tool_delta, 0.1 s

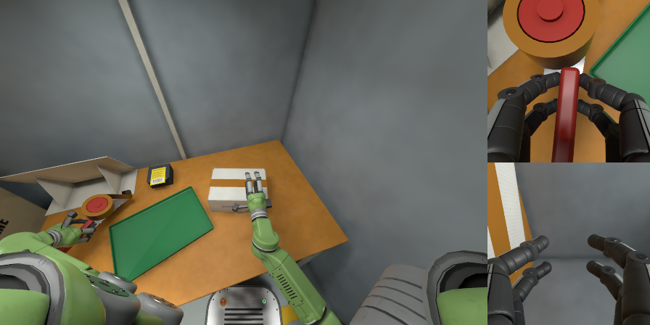R 33 551 401, -13 4 99, 0 -100 5, 44, tips 19 -30 146, 18 30 147, -18 30 147, -18 -31 147. L -662 692 253, -19 82 55, 91 36 -22, 15, tips 18 16 145, 18 -15 147, -18 -16 146, -18 15 145. Base. Head 0 48. Camera 806, 0 74 67, 100 0 0

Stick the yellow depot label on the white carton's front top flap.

R497501499500500500501t500500500i500501500m500501500r500499500 L446475504501495467485t500470484i500545465m500547464r500459474 B500500500
